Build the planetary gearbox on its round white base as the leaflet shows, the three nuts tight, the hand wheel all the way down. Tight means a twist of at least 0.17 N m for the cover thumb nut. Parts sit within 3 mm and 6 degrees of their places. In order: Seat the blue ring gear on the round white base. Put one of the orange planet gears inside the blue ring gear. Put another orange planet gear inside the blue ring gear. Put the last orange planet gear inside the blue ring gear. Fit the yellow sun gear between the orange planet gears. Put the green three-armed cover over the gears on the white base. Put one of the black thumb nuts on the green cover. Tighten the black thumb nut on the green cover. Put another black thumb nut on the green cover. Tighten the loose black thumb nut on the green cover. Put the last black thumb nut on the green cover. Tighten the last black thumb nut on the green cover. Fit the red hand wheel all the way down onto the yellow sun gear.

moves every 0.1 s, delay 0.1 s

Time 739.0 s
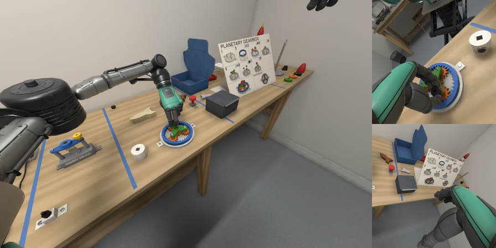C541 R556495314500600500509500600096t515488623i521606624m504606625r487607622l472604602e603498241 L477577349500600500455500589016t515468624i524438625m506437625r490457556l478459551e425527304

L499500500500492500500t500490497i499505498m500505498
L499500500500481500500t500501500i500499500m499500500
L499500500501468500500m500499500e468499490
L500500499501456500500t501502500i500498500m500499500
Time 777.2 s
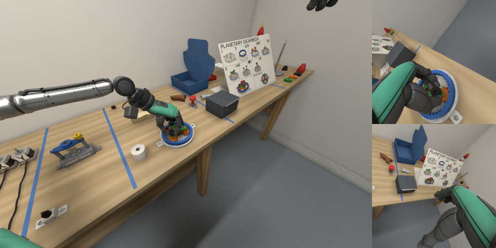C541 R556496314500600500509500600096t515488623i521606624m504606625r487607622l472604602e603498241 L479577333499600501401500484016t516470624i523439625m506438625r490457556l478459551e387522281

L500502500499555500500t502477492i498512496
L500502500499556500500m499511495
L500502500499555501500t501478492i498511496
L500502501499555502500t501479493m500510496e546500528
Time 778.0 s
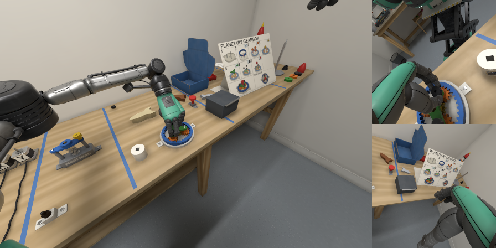C541 R556495314500600500509500600096t515488623i521606624m504606625r487607622l472604602e602498241 L478577333501600500455500589016t517470624i524439625m507438625r490457556l478459551e411525299

L500501500t500479493
L499501500500498501500t500490497i499505498m500505498
L499500500500495501500t501500500i500499500m501500500
L498500500500486501500t500501500m501499500
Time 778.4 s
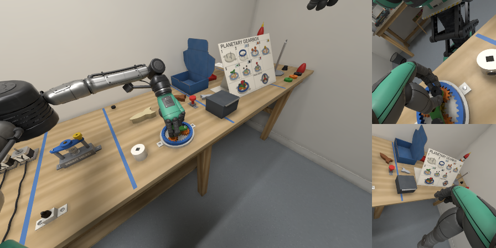C541 R556495314500600500509500600096t515488623i521606624m504606625r487607622l472604602e603498241 L478577333501600500453500588017t516470624i525439625m507438625r490457556l478459551e411525299

L498500500500473501500t500501500i500498500m500499500
L498501500500460500500t500502500i500498500m500498500e467499481
L499500500501451500500t501503500i500497500m500498500
L499499500501447500500t500505500i499493500m499495499r500502503l500501503
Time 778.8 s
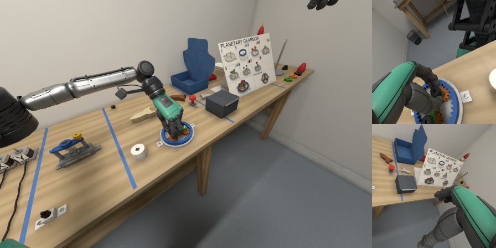C541 R556495314500600500509500600096t515488623i521606624m504606625r487607622l472604602e603498241 L478577333500600500420500560023t516473624i525436625m507434626r490457556l478459551e403525294

L500499499500445500500t499503500m499495499r500502506e464497469
L500499499500447499500m499497500r500500505l501503504
L501499499501450499500i500499500r500500503l501501504
L501499499501453499500r500500502l500501504e485494482
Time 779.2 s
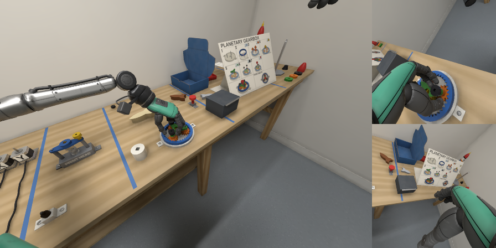C541 R556495314500600500509500600096t515488623i521606624m504606625r487607622l472604602e602498241 L478577333499600500401499487032t515476624i524430625m506429625r490459561l479461555e389524283

L501499498501454499500r500500502
L501498499500454499500r500500502l500500502
L501500499500454500500r500500502
L501499500501453500500l501500501
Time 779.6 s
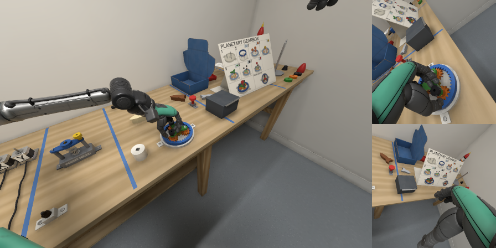C541 R556495314500600500509500600096t515488623i521606624m504606625r487607622l472604602e603498241 L478577332500600500431500428032t515476624i524430625m506430625r490459564l478461559e384523278

L501499501501451500500r500501501e522488521
L501499501500448500500r500501501
L501499501500446501500r500501501
L500500501500445501500e547487533
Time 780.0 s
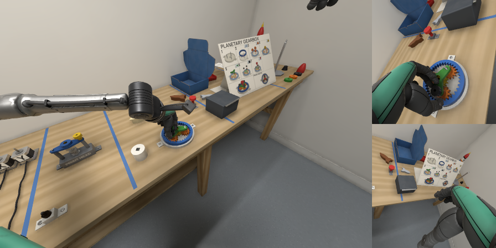C541 R556495314500600500509500600096t515488623i521606624m504606625r487607622l472604602e603498241 L479577332501600500496500400032t515476624i524430625m506430625r490460565l479461559e392519285

L500500501500445501500
L500500501500445501500e551493526
L501500500500445501500e551483519
Re500498499 L500500499499445501500e552470511
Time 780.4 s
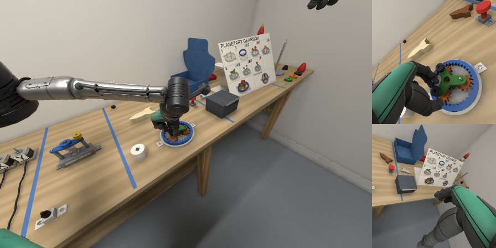C541 R556495314500600500509500600096t515488623i521606624m504606625r487607622l472604602e602498241 L479577333501600501569500427032t515476624i524430625m506430625r490460566l479461559e411515297

L500498500500445501500e548472505
L500498500500445501500e541482503
L500498501500459500500e528491502
L500500500500481500500
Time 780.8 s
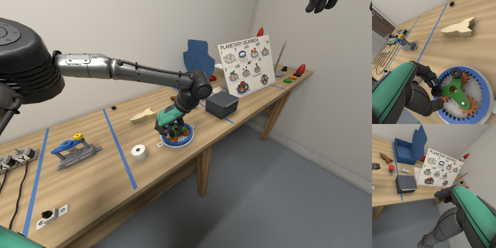C541 R556496314500600500509500600096t515488623i521606624m504606625r487607622l472604602e603498241 L479578333500600501600500497032t515476624i524430625m506430625r490460566l479461559e430505300

hold
hold
hold
hold
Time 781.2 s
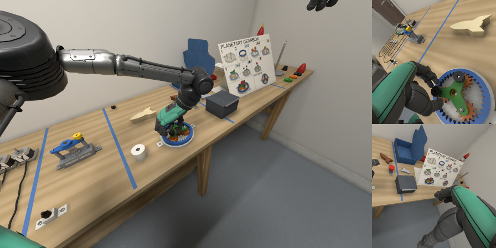C541 R556495314500600500509500600096t515488623i521606624m504606625r487607622l472604602e603498241 L479577333500600501600500506032t515476624i524430625m506430625r490460566l479461559e433504300

Lt500497500i500502500m500503500
L500500500500502500500t500495500i500507500m500505500
L500499500500504500500i500509500m500505500
L500499500500505500500t500496500i500504500m500505500
L500499500500507500500t500496500i500503500m500505500
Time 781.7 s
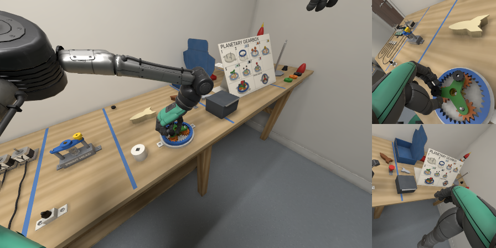C541 R556496314500600500509500600096t515488623i521606624m504606625r487607622l472604602e603498240 L479577333500600501600500503023t515472624i524436625m506434625r490460566l479461559e432504300

L500500500499512500500i499499500m500501500
L500500499499523500500t500496499i499502500m500503499
L500500499500535500500t501486496i499508498m500507497r500499498l500499498
L499500499500547500500t502476491i498513496m500512495r500500497l500500497e474489489
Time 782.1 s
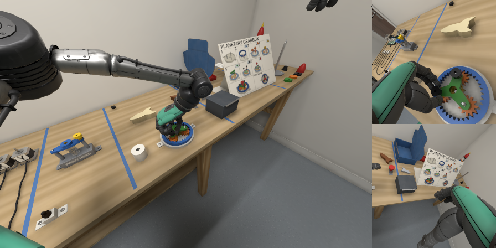C541 R556496314500600500509500600096t515488623i521606624m504606625r487607622l472604602e603498241 L479577333500600500599500483020t516470625i524436625m506436626r490460566l479461559e430503299

L499500499500555500500t502474490i498514495m500513494l501500497
L499500499500558500500t501473489i498514495m500514494r500500497l501500498
L500500499499558500500r500500497l501499498
L500500499499558500500l500500498e443519477
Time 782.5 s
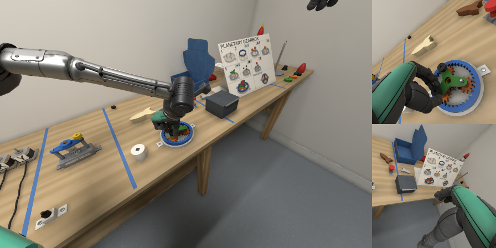C541 R556495314500600500509500600096t515488623i521606624m504606625r487607622l472604602e602498241 L479577333500600500560500420016t516469624i524438625m506437625r490460562l479461556e415501294

L500500498500558500500t502475490r500500497l500500498e442532474
L499500498500557500500t502476491i497512496m499513494l500500498
L499500499499554500500t502479492i497511496r500499497l500499498
L499500499499549499500t502480493m499512495l500499498
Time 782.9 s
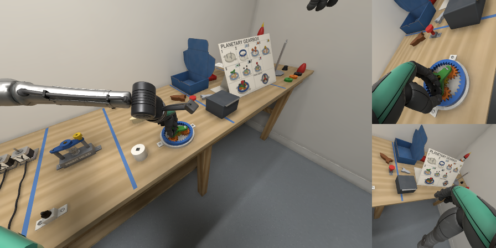C541 R556495314500600500509500600096t515488623i521606624m504606625r487607622l472604602e603498240 L479577333499600500480500402016t515468624i525438625m507437625r490460559l479460554e393511284

L499500499500545499500t502481493
L499500500500543499500r499499499l500499499
L499501500499541500500
Re500500500 L499501500499541500500t502479492r499499499l500499499e503513507
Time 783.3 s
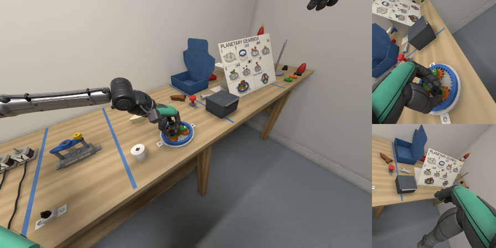C541 R556495314500600500509500600096t515488623i521606624m504606625r487607622l472604602e603498240 L478577333499600501422500437016t516469624i524438625m506437625r490459557l479459552e385518278

L499501500499543500500t502476491i498513496m499513494r500499499e507519512
L498501500498549500500t502475491r500498499
L499501500499554501500m499514494
L499501500499557501500i498514495
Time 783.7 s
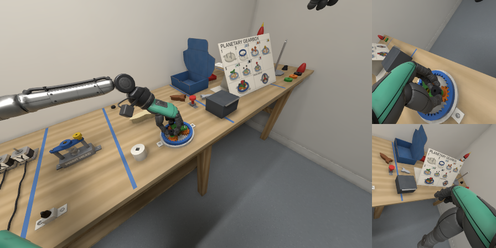C541 R556495314500600500509500600096t515488623i521606624m504606625r487607622l472604602e603497240 L478577333500600501400500496016t516468624i524437625m506437625r490458556l478458551e389523283

L499501500499559501500t501477491m500513494
L499501501499560501500t501478492i498513496m501512495e547501532
L500501500499554501500
L500500500499533501500t501479492i497511496
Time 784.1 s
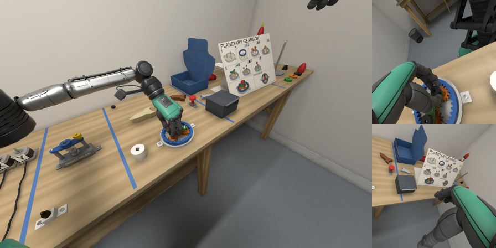C541 R556495314500600500509500600096t515488623i521606624m504606625r487607622l472604602e602497240 L478577333500600501431500573015t516468624i525438625m505437625r490457556l478458551e405525295

Lt501480493m500511496
Lt501481493i498510497m499510496
Lt500487496i499507498m499507498
Lt500490497i499505498m500505498
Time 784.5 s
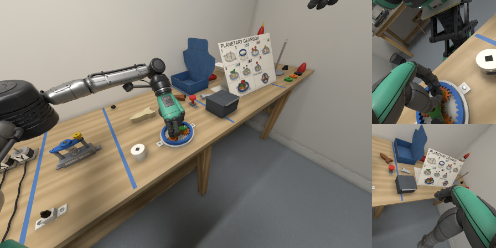C541 R556495314500600500509500600096t515488623i521606624m504606625r487607622l472604602e602497240 L478577333500600500455500589016t515469624i524438625m506437625r490457556l478458551e412525299

L499500500500497500500t500497499i499501499m501502499
L499500500500491500500t501500500i499499500m501500500
L499501500501479500500t501501500i500499500m500499500e483497491
L499501500501467500500t501502500i500498500m500499500
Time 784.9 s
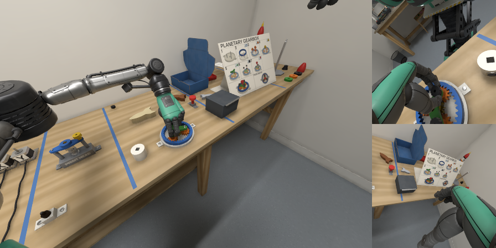C541 R556495314500600500509500600096t515488623i521606624m504606625r487607622l472604602e602497240 L478577333500600500450500586019t515470624i524437625m506436625r490457556l478458551e410525298

L499500499501455500500t501502500i500498500m500498500
L500500499500448499500t500505500i500494500m500495499r500501502l500501501e461498473
L500499500501445499500m500495499r500502504l500502504
L500498499501446499500r500504505l500501503
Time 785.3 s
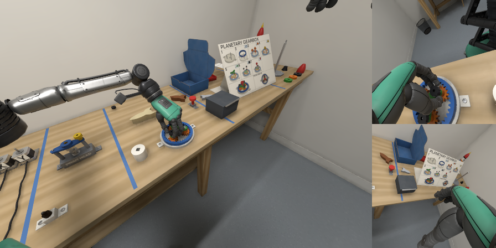C541 R556496314500600500509500600096t515488623i521606624m504606625r487607622l472604602e603498241 L478578333499600500410499543025t516473624i524434625m506432626r490457556l478458551e397525290

L501498498501449499500m500499500r500502506l501501505
L501498499501452499500m500501500r500500504
L501499499501455499500r500499503l500500503e490494487
L502499499500456499500r500500502l500500502
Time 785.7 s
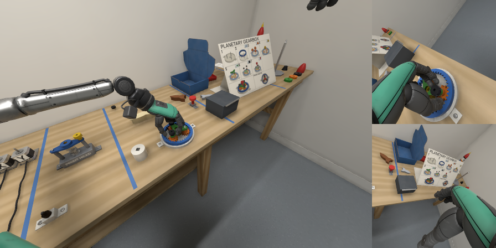C541 R556495314500600500509500600096t515488623i521606624m504606625r487607622l472604602e603498241 L478577333499600500405499470031t515476624i524430625m506429625r490460563l479460556e386524280

L502499499500456499500r500500502l500500502
L501499500501454500500r500500502
L501499500501452500500
L501499500501449500500l501501501
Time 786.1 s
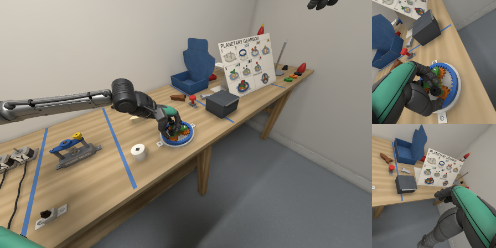C541 R556495314500600500509500600096t515488623i521606624m504606625r487607622l472604602e603497240 L478577332499600500443500418031t515476624i524430625m506430625r490460565l478460559e386521279

L501500501500446500500
L501499501500445500500
L501500501500444501500e547487532
L500500501500444501500
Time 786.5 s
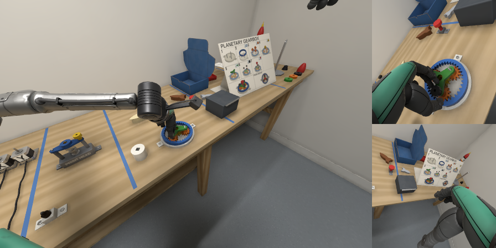C541 R556495314500600500509500600096t515488623i521606624m504606625r487607622l472604602e603497240 L478577333501600500515500401031t515476624i524430625m506430625r490460566l479461560e398518290

L500499501500444501500e550490523
L501500499499445501500e551480516
Re500500500 L500500500499445501500e550469508
L500499500500444501500e546470502
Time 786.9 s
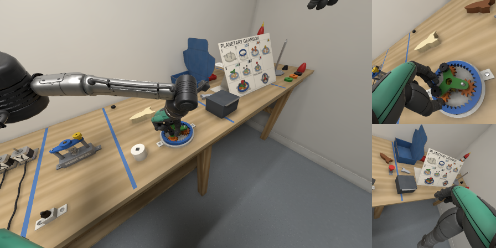C541 R556495314500600500509500600096t515488623i521606624m504606625r487607622l472604602e603497240 L479577333501600500582500442031t515476624i524430625m506430625r490460566l479461560e418512299

L500498500500447501500e538481501
L500498501500465500500
L500499501500486500500
hold
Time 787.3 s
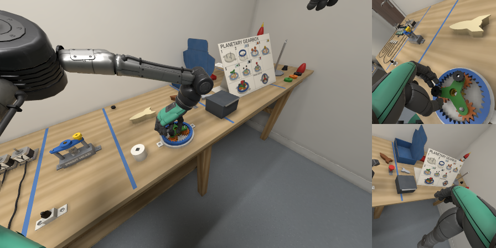C541 R556495314500600500509500600096t515488623i521606624m504606625r487607622l472604602e602498240 L479577333500600501600500509031t515476624i524430625m506430625r490460566l479461560e433504300

L500499499
Lt500499500i499502500m500501500
L500499500500501500500t500496500i499505500m500507500
L500500500500502500500m500504500
L500500500500504500500t500496500i500505500m500504500
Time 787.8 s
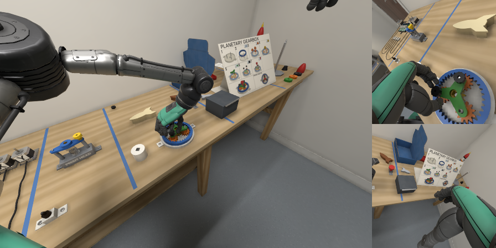C541 R556496314500600500509500600096t515488623i521606624m504606625r487607622l472604602e603498240 L479577333500600500599500510028t515475624i524432625m506432625r490460566l479461560e433505300

L500500499500505500500t500497500i500504500m500504500e500495498
L500499499500507500500t500497500i500504500
L500499500500511500500t499501500i501500500m500499500
L500500500500522500500t500491497i500504498m500504498r500500499l500500499
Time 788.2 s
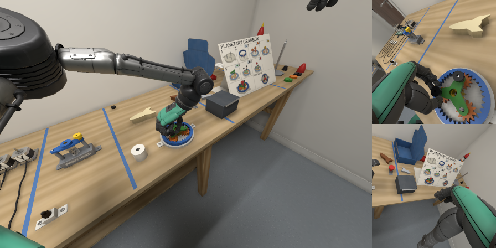C541 R556496314500600500509500600096t515488623i521606624m504606625r487607622l472604602e603498240 L479577333499600500600501503020t516471624i524437626m506436626r490460566l479461560e433503300

L500500499500534500500t501481494i499509497m499508496r500500497l500500497
L500499499499544500500t502473490i498513495m499513494l501500497e477491491
L499499499499550500500t502475491r500500497
L499499499500552500500i497513496m500513495r500500497l501499497e462494485
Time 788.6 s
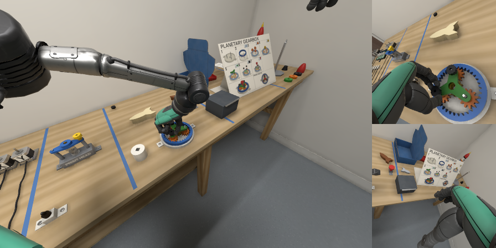C541 R556495314500600500509500600096t515488623i521606624m504606625r487607622l472604602e603498240 L479577333500600500591500459017t516469624i524438625m506437624r490460564l479461557e427501297

L499499498500553500500t502475490m500512495
L499500498499553500500r500500497l500500498e448514482
L499500498499553500500i498514495r500500497l500500498e444528480
L499500499500553499500
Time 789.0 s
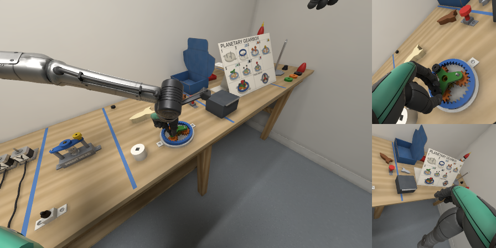C541 R556495314500600500509500600096t515488623i521606624m504606625r487607622l472604602e602497240 L479577333499600500536500407016t517468624i523437625m506437625r490460561l479460554e409502291

L499500499500553499500t500476491r500499497l500499498
L499500499500551500500
L499500499500548500500
L499500500499546499500
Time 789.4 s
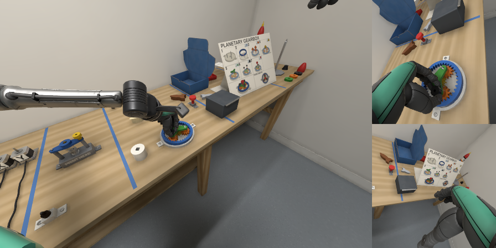C541 R556495314500600500509500600096t515488623i521606624m504606625r487607622l472604602e603497240 L478577332499600501461500408016t516468624i524438625m505437625r490459557l479460552e390513281

L499500500499544499500m500513494r499499499l500499499
L498500501499543499500e497514501
Re500500501 L498500501499543500500e503516508
L499501501499544500500m500513495r500498499l500499500e509517514
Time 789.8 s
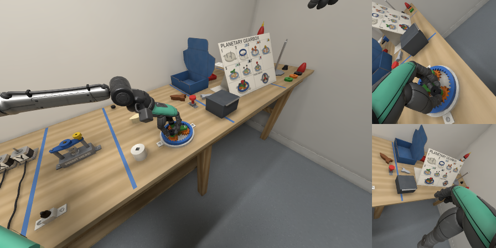C541 R556495314500600500509500600096t515488623i521606624m504606625r487607622l472604602e602497240 L478577332499600501413500451016t516468624i524438625m505437625r490458556l478459551e385518278

L499501501499547500500
L499501501499551500500
L499501501499553500500
L499501501499554500500e537501529
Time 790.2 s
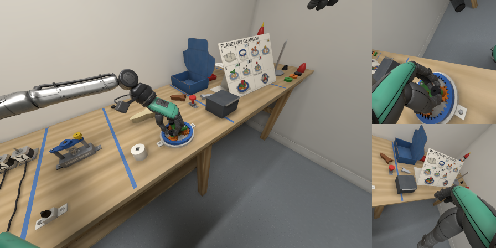C541 R556495314500600500509500600096t515488623i521606624m504606625r487607622l472604602e603498241 L478577333499600501401499517016t516468624i524438625m505437625r490457556l478458551e392523286

L499501501499554501500
L500501501499553501500
L500501500499538501500
L500500500499517501500t501477491
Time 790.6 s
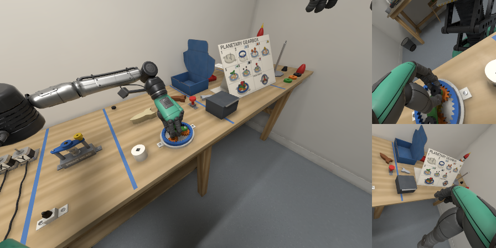C541 R556496314500600500509500600096t515488623i521606624m504606625r487607622l472604602e603498241 L478578333501600501442500581016t516468624i524439625m505437625r490457556l478458551e408525298

L499500500500504501500
Lt500478492i497512496m501511495
Lt499486495i498508497m501507497
L500500500500498501500t500494498i499504499m500504499
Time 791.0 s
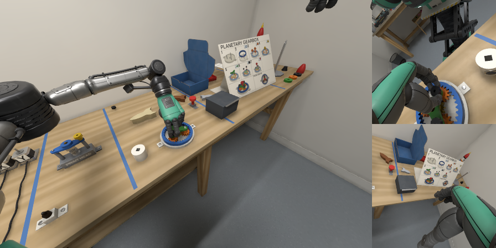C541 R556496314500600500509500600096t515488623i521606624m504606625r487607622l472604602e603498241 L478577333501600500455500589016t516468624i524439625m505437625r490457556l478458551e412526299

L500500500500495501500t501500500i501500500m499500500
L499500500500484500500t501500500i500499500m499499500e487497494
L499501500501471500500t501501500i500498500m500499500
L499501499501460500500t501501500i500498500m500498500
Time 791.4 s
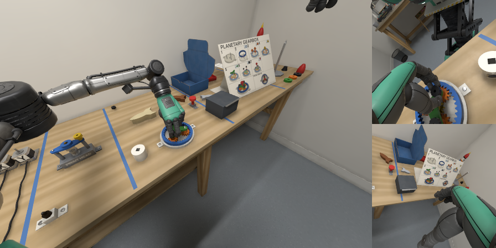C541 R556496314500600500509500600096t515488623i521606624m504606625r487607622l472604602e603498241 L478577333500600500446500584019t515470624i525437625m505436625r490457556l478458551e409525298

L500499499501451499500t501503500i500496500m500497500e461499474
L500499499501447499500t500505500i500494500m500495500r500502504l501502503
L500499499500446499500i499495500m501496500r500501503l500501503e466495470
L500499499500448499500t499503500m501498500r500502507l500501504
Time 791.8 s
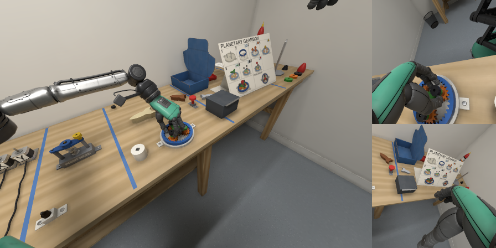C541 R556495314500600500509500600096t515488623i521606624m504606625r487607622l472604602e603498241 L478577333499600501405499532026t516473624i524433625m505432625r490457557l478458552e395524288

L501498499501452499500i499500500m501500500r500501504l500501502
L501499498501455499500r500500504l501502504
L501499499501456499500r500500502l501501504
L501499499500456499500r500500502e499494497
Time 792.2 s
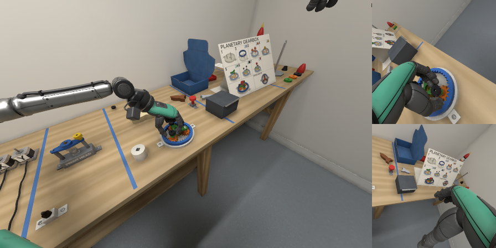C541 R556496314500600500509500600096t515488623i521606624m504606625r487607622l472604602e603498241 L478578333499600500408499462031t515476624i523430625m506430625r490459563l478460556e385523279

L502499499500455500500r500500502
L501499500501453500500r500500501l500500501e511499512
L501500501501451500500r500501501
L501500501500448500500r500501501
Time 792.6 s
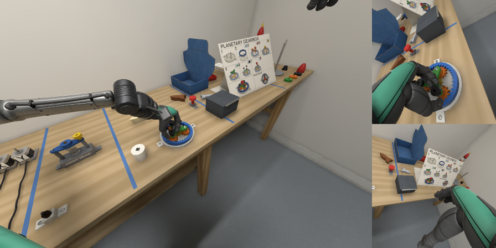C541 R556495314500600501509499600096t515488623i521606624m504606625r487607622l472604602e602498241 L478577332500600500450500413031t515476624i523431625m506430625r490459565l479461559e386521280

L501498501500446501500e541485533
L501500500500445501500
L501500500500445501500e551485530
L500501500500445501500
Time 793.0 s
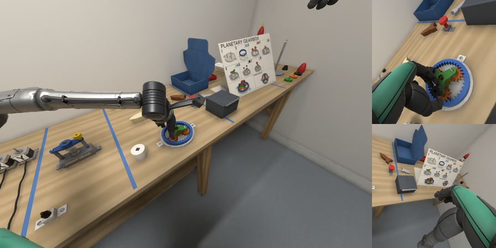C541 R556495314500600501509499600096t515488623i521606624m504606625r487607622l472604602e603498241 L479577333501600500525500403031t515476624i523431625m506430625r490460566l479461560e401517292

L500499501500445501500e550488520
L500500500499445501500e551476513
Re500500500 L500499500499445501500e549468505
L500498500500444501500e543476502
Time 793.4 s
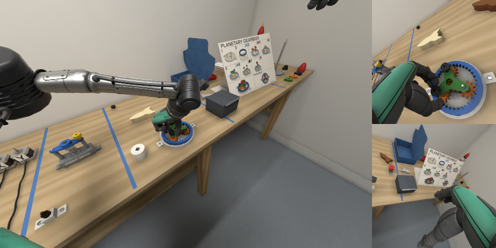C541 R556495314500600500509500600096t515488623i521606624m504606625r487607622l472604602e603498241 L479577333501600501586500450031t515476624i523431625m506430625r490460566l479461560e420510299

L500498500500457501500e529488501
L500499500500479500500
hold
hold
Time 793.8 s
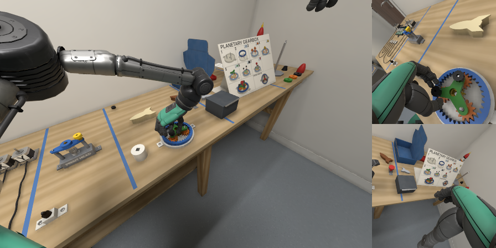C541 R556496314500600500509500600096t515488623i521606624m504606625r487607622l472604602e602498241 L479577333500600501600500506031t515476624i523431625m506430625r490460566l479461560e433504300

L500499500500500500500
hold
hold
L500500499500501500500t500496500i500504500m500505500
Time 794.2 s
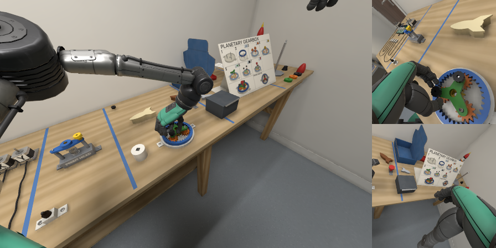C541 R556496314500600500509500600096t515488623i521606624m504606625r487607622l472604602e603498241 L479577333500600501600500507031t515476624i523431625m506430625r490460566l479461560e433504300

L500500499500502500500t500491500
L500499500500504500500t500496500i500504500m500505500
L500499500500505500500t500497500i500504500m500505500
L500500500500507500500t500502500i500504500m500505500
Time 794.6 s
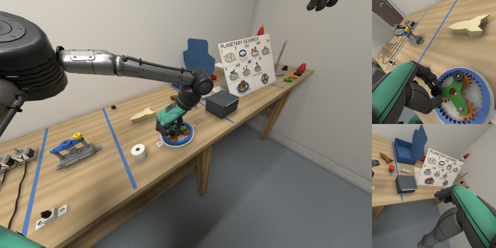C541 R556496314500600500509500600096t515488623i521606624m504606625r487607622l472604602e603498241 L479577333500600501600500503021t515471624i523435625m506435626r490460566l479461560e432504300

L500500500499512500500t500497500i500501500m500502499
L500500500499523500500t501488497i499504498m500505497r500500498l500500498e490492495
L500500499500535500500t502478493i499509497m500510495r500500497l501500497
L500499499500545500500t502475490i499512496m499513494
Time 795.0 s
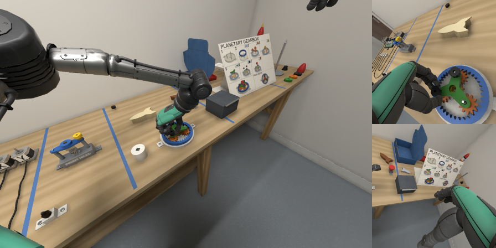C541 R556496314500600500509500600096t515488623i521606624m504606625r487607622l472604602e603498241 L479577333500600500597500477018t516470624i523437625m506436625r490460565l478461559e430503299

L499499499500550500500t502475490r500500497l501499497e469493488
L499499499500552500500t502475490i498513495m499514494r500500497
L499499499500553500500i498513496m500513495l500500498
L499500499499553500500t501475490r500500497l500500498e448517481
